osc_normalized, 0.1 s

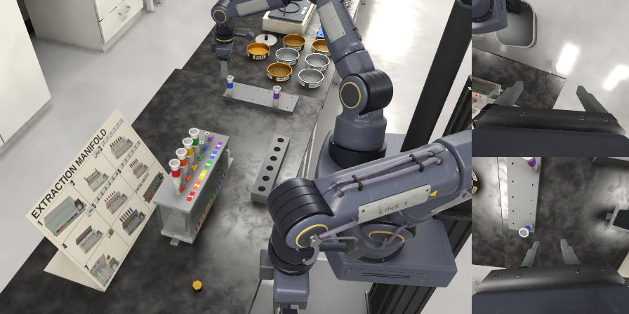R 474 -528 186, -1 1 -100, 3 100 1, 42. L 281 448 432, 0 0 -100, 0 100 0, 110. Base. Camera 334 807 1115, 5 -70 -71, -100 -8 0

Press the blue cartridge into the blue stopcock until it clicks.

[-0.013, -0.118, -0.083, 0.002, 0.001, -0.090, 0.24, 0.000, 0.000, 0.000, 0.000, 0.000, 0.000, -1.00, 0.000, 0.000, 0.000]
